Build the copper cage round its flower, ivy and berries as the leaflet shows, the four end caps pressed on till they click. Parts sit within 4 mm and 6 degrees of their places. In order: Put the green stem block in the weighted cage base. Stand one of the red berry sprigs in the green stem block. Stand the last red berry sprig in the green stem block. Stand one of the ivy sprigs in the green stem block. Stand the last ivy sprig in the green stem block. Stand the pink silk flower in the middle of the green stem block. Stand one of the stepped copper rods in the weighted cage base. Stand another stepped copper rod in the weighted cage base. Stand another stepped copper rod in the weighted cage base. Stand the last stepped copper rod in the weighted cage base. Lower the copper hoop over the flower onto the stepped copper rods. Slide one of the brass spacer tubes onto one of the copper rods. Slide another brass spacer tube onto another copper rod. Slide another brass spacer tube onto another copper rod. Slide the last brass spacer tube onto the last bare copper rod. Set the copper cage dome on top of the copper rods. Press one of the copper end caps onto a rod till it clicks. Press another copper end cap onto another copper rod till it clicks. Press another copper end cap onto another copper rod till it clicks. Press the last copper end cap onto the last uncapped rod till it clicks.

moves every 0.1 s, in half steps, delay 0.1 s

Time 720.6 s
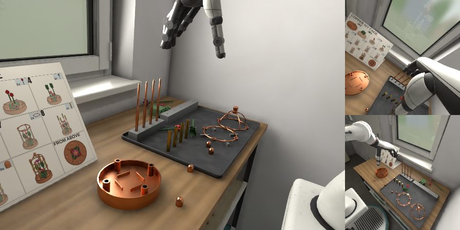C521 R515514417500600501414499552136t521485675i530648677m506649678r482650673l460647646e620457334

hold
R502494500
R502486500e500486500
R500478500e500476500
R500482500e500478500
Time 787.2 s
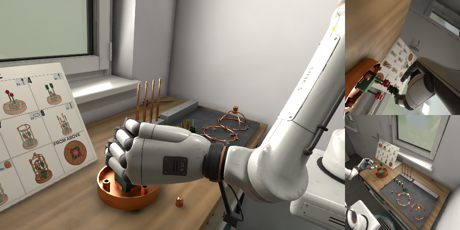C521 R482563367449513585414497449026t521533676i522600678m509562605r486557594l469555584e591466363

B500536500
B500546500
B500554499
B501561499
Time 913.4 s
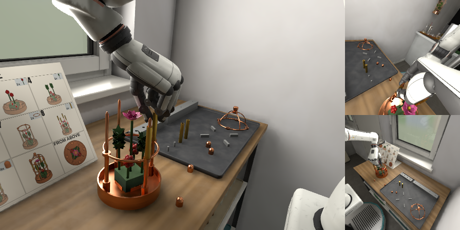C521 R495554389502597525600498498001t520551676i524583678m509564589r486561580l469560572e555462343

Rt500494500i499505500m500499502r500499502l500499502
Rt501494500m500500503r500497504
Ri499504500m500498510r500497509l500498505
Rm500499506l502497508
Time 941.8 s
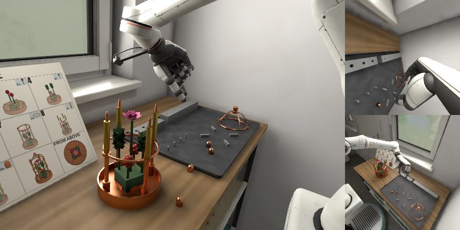C521 R517557457559580494512499599026t521533677i521599679m509562606r486557594l470555585e554470366

R585502566503506504500
R587502566503506504500
R587504566503506506500
R587504566503506506500
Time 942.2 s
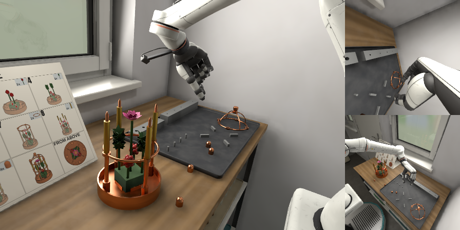C521 R536559471556582491517499599026t521533677i521599679m509562606r486557594l470555585e561468371

R586506564503506504500
R587506566503506504500
R586510564503506506500
R588512564503506506500
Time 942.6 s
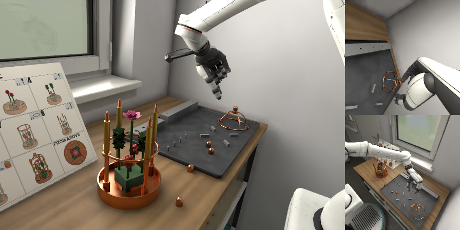C521 R555560485553584488522500598026t521533677i521599679m509562606r486557594l470555585e568468376

R588516562503506506500
R579522557503506504500
R568528548503504504500
R547530533504502501500
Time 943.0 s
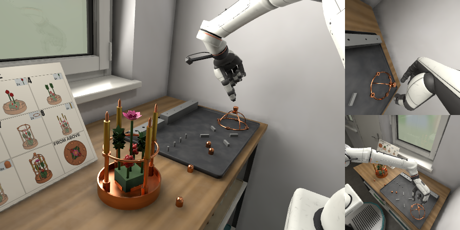C521 R573565498549586486527500596026t521533677i521599679m509562606r486557594l470555585e574471384

R527532516
R511526506502500500500
hold
hold
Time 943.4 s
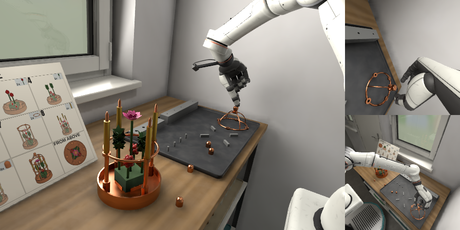C521 R578572501548587486528500596026t521533677i521599679m509562606r486557594l470555585e576474388

hold
R500498498
hold
R500498498
R497498496
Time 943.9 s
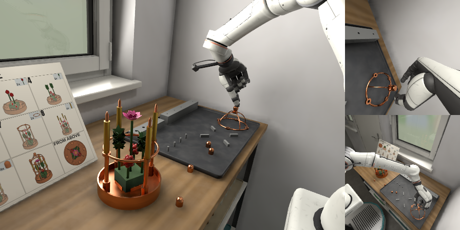C521 R578572501548587486528500596026t521533677i521599679m509562606r486557594l470555585e576474388

hold
R499498496
hold
hold
R501512496502500502500t500504500i500496500
